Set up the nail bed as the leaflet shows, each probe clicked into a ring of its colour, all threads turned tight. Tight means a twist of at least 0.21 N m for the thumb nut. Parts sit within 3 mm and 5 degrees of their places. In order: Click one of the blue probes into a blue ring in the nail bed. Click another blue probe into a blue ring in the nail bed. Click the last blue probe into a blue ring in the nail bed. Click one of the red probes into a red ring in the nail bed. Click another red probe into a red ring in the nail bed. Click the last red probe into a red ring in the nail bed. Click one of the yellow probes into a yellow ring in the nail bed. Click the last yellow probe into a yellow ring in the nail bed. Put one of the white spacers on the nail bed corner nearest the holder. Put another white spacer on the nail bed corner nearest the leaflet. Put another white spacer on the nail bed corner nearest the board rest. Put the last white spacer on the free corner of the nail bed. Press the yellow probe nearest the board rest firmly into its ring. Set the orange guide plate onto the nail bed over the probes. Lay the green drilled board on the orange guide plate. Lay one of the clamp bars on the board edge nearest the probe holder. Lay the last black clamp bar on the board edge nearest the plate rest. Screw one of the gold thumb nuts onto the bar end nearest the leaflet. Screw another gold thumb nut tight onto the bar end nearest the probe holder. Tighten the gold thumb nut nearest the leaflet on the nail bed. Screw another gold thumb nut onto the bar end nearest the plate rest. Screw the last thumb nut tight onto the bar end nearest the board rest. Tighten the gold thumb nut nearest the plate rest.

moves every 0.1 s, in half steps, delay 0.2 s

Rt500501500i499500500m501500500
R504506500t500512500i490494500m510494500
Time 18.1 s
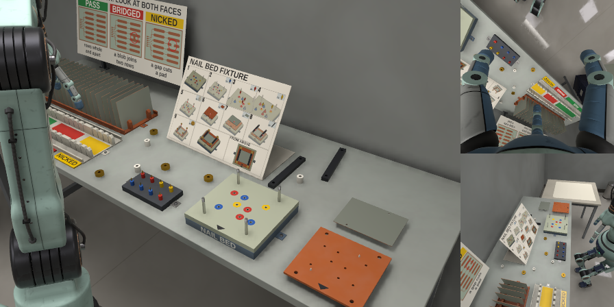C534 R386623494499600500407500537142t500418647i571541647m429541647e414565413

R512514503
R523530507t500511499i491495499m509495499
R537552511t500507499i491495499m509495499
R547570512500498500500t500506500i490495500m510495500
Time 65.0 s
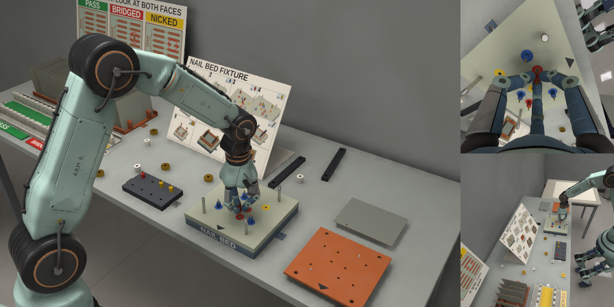C534 R498695474500600500401500516007t500488646i510506646m490506646e440579438

R500514500498500498500t500511495
R500516500
R500516500
R500516500
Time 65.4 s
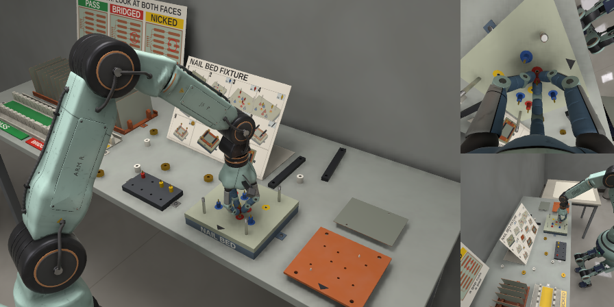C534 R498697474501600499401502517007t500488646i510505646m491505646e441579439

R498520500t500512493i485491490m515491490
R498524500t500514492i483490489m517489489
R498526500t500515491i481489487m518488487
R498528500t500515492m519489487
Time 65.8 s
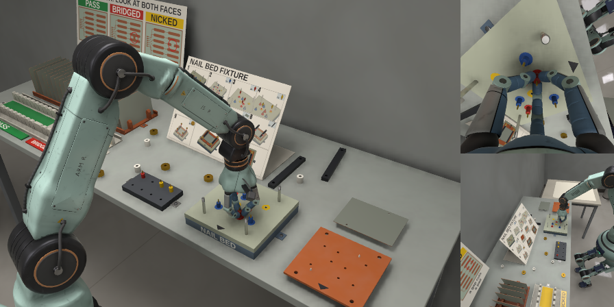C534 R498700474502600499401502517006t500489646i510505645m491505645e442580440

R498522500
R498510500
R500504500
R500496500
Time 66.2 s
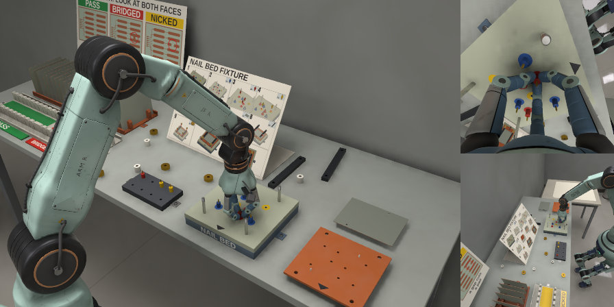C534 R498701474502600499401502517006t500489645i510505645m491505645e443581440

R500496500
Rt500513493i484491490m517491489
Rt500511495i486492492m515491491
Rt500513493i484491490m517490489
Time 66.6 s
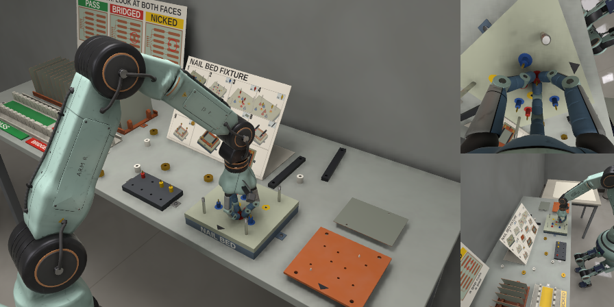C534 R498701474502600498401502517007t500488646i510505645m491505646e442581440

Rt500510495i487492492m514492492
Rt500504498i495497497m505497497
Rt500499500i501500500m499501500
Rt500497500i503502500m497502500
Rt500497500i503502500
hold
Rm497501500
Rt500498500i502501500m497502500
Ri502501501
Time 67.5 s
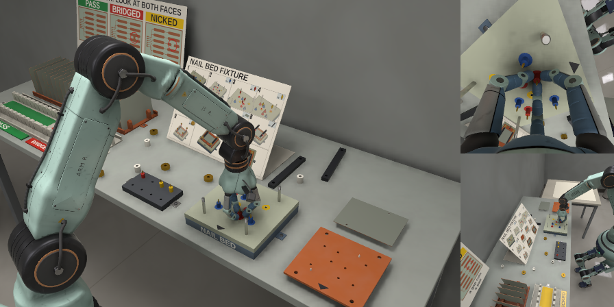C534 R498701474502600498401502517014t500485646i513507646m488507646e442580440

R500488500t500498501m498501501
R498472500
R498448500
R491432507500502500500t500499500i501501500
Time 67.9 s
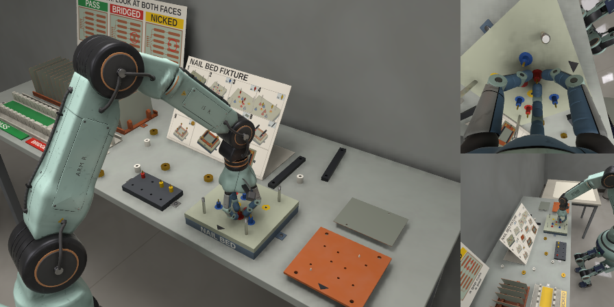C534 R498699475502600498401502517019t500483646i515508646m485509646e442580440

R462442528
R431468550500502500500
R418492560500502502500
R415506564502502502500
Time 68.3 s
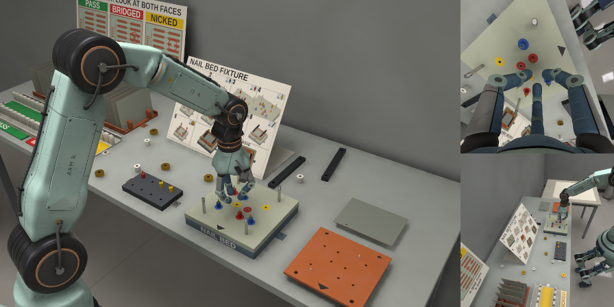C534 R492687479502600499402502518021t500482647i516509646m484509647e435576436

R413510564
R413512564
R413512564502502502500
R413512564
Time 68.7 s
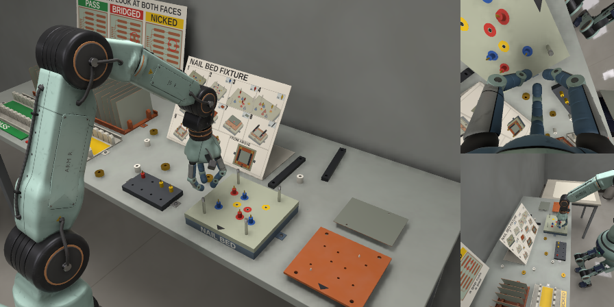C534 R474688492502600499402502519021t500481647i516509647m484509647e428574438

R413512564502502502500
R413512564
R414514562502502502500
R415512564
